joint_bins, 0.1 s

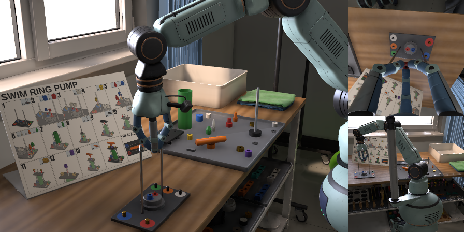R joints -35 27 76 -11 71 -15, 455 294 175, -1 -10 -99, 59 80 -9, 8, tips 0 -12 146, 11 6 146, -10 6 146. Torso joints 144. Base. Camera 119 1156 565, 30 -90 -32, -95 -31 0

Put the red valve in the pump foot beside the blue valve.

129 131 132 127 121 128 0 128 128 128 128 128 128 128 128 128 128 128 128 128
